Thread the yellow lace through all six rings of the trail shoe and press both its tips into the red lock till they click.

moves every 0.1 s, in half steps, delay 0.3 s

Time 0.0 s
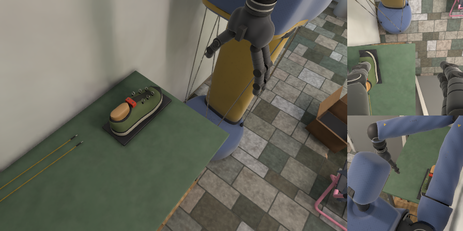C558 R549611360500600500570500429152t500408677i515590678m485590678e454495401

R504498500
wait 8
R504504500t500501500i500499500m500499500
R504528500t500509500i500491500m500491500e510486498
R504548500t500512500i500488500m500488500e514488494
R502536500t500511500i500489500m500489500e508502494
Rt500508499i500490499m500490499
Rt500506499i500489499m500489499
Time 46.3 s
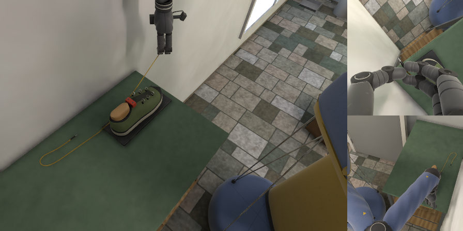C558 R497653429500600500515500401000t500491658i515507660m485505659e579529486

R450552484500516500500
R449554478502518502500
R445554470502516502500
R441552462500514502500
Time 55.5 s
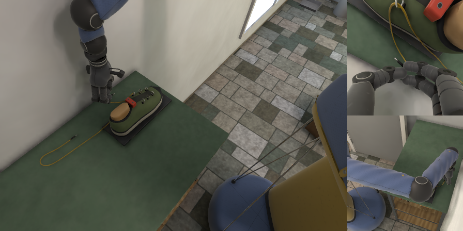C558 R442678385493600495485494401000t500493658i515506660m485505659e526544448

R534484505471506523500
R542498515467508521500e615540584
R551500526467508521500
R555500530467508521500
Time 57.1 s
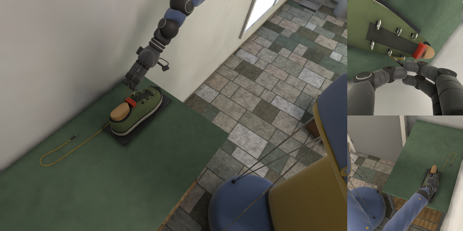C558 R467667388446568450490435424000t500493658i515506661m485505659e589559491

hold
hold
hold
hold
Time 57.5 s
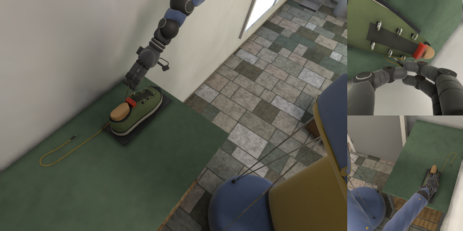C558 R467667388446568449490435424000t500493658i515506661m485505659e589559491

hold
hold
hold
hold
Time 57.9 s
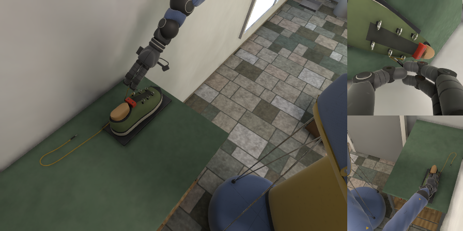C558 R467667388446568449490435424000t500493658i515506661m485505659e589559491

hold
R504502498498500496500
R506508498496502490500
R508508500498502492500
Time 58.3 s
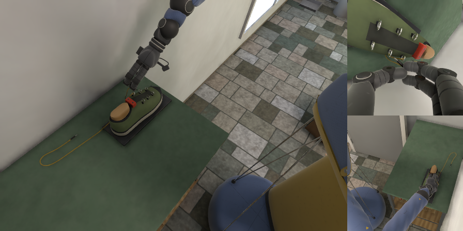C558 R467667388446568449490435424000t500493658i515506661m485505659e589559491

R508506500500500496500
R510506500502498498500
R510506500506496496500e490490498
R508506496516492495500
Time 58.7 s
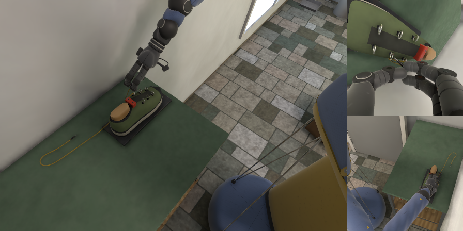C558 R468669388449569449486435426000t500493658i515506661m485505659e588559491

R506504492522488495500
R508504494514488496500
R510502502
R514504506494498502500
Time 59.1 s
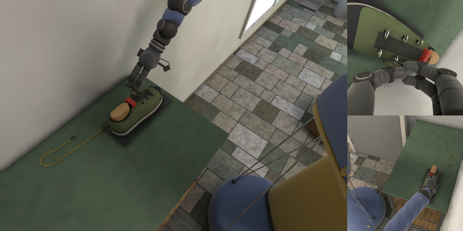C558 R469671388453573451487439422000t500493658i515506661m485505659e586557490

R512502506486500504500
R508500504
hold
hold
